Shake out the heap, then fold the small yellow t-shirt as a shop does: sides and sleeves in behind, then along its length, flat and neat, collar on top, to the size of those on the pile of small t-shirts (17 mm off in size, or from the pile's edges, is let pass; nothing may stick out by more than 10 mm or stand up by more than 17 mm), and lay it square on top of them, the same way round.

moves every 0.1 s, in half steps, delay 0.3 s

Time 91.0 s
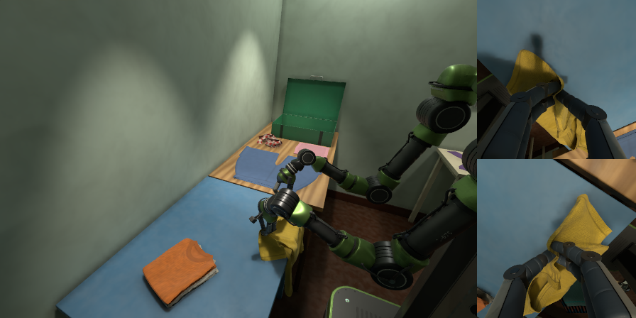C527 R556664471488599491598513513000t500492646i512501646m488504648e659639456 L530664417499599515448487585000t500505646i512496647m488496647e614639360

R460498520 L458498521
L480498509498498500500
R498498500
hold
hold
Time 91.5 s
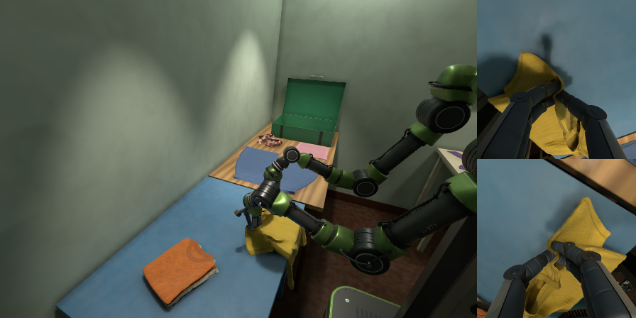C527 R543665478493600495599508511000t500492646i512501646m488504648e645633460 L517665424500600509447492584000t500505646i512496647m488496647e602633367

hold
hold
R500500500
R498500500 L504498499
hold
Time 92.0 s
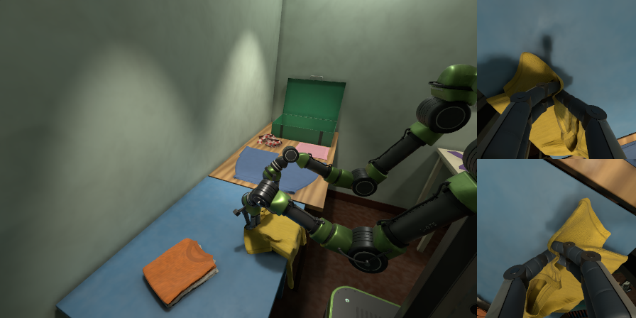C527 R542665478493600495599508511000t500492646i512501646m488504648e645632460 L516664424499600509446492584000t500505646i512496647m488496647e602633368

hold
hold
hold
hold
hold
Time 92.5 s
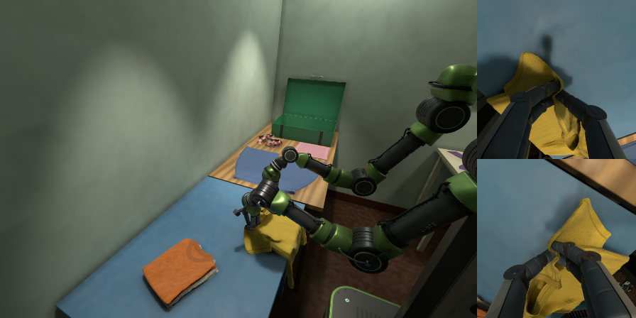C527 R542665478493600495599508511000t500492646i512501646m488504648e644632460 L517664424499600509446492584000t500505646i512496647m488496647e602633367

hold
hold
hold
hold
B504500500
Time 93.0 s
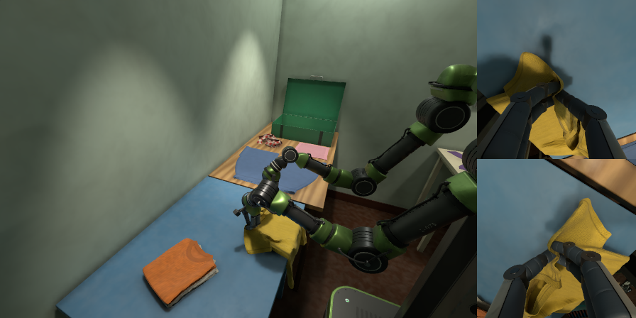C527 R542665478493600495599508511000t500492646i512501646m488504648e644632460 L517665424499600509446492584000t500505646i512496647m488496647e602633367

B513500500
B525500500
R497502503 B536500500
B544500500
B549500500
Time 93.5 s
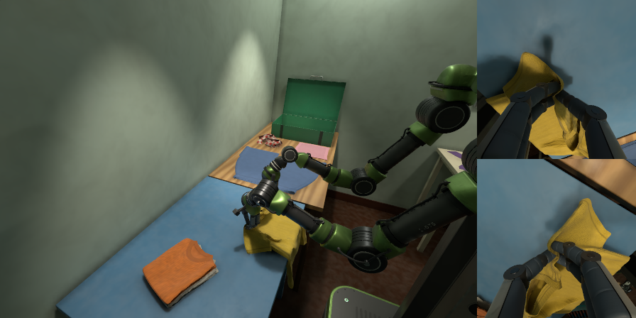C527 R541664479492600495599508511000t500492646i512501646m488504648e642632461 L516664424499600509446492584000t500505646i512496647m488496647e600633368

B551500500
B550500500
B545500500
L506496499 B538500500
B530500500
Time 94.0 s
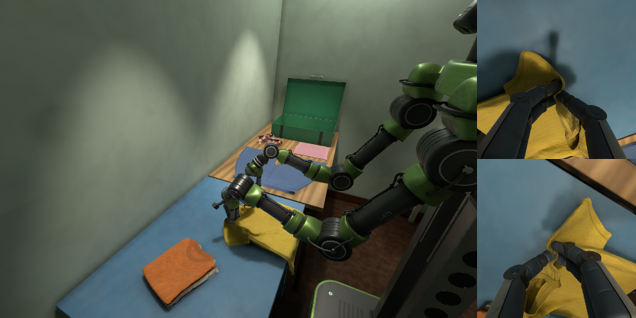C527 R519665489493600495599508511000t500492646i512501646m488504648e622632471 L494665435499600509446492584000t500505646i512496647m488496647e579633378

B520500500
hold
hold
hold
hold
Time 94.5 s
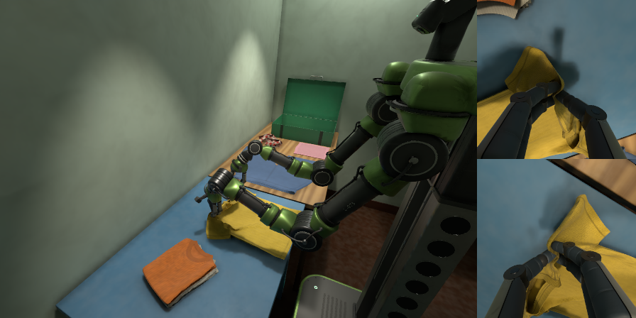C527 R502665497493600495599508511000t500492646i512501646m488504648e605632479 L477665443499600509446492584000t500505646i512496647m488496647e563633386

hold
hold
hold
hold
hold
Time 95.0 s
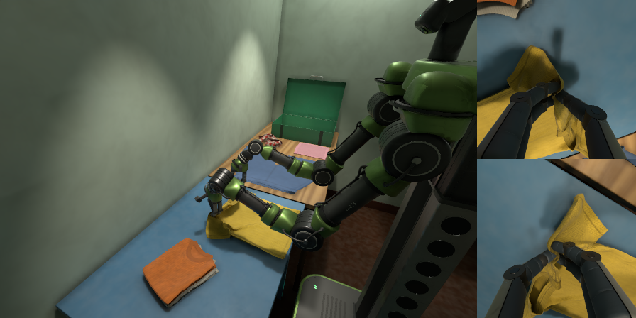C527 R503665496493600495599508511000t500492646i512501646m488504648e605632479 L478664442499600509446492584000t500505646i512496647m488496647e562633386

hold
hold
hold
hold
hold
